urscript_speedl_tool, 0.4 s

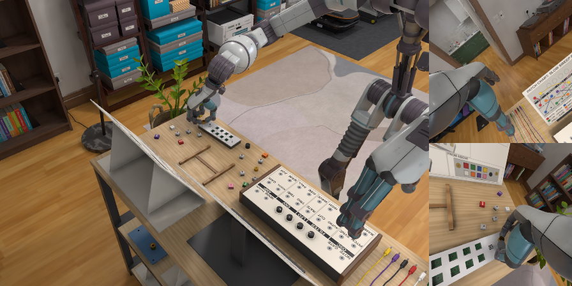R -54 913 1172, 19 98 -3, -98 19 4, 2, tips 24 41 133, 27 72 135, 9 55 80. L 262 453 369, 0 100 0, 86 0 52, 119, tips 22 14 152, 30 -130 154, 6 -130 154. Base. Camera 936, -1 66 75, 100 1 0

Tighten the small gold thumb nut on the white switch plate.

speedl(in_tool([0.000, -0.004, 0.001, 0.01, 0.19, 1.02]), a=5) # right
rq_move(255) # right
set_thumb([0.000, 0.000, 0.000]) # right
set_index([0.000, 0.000, 0.000]) # right
set_middle([0.000, 0.000, 0.000]) # right
speedl(in_tool([0.000, 0.000, 0.000, 0.00, 0.00, 0.00]), a=5) # left
rq_move(0) # left
set_thumb([0.000, 0.000, 0.000]) # left
set_index([0.000, 0.000, 0.000]) # left
set_middle([0.000, 0.000, 0.000]) # left
set_base([0.000, 0.000, 0.000])
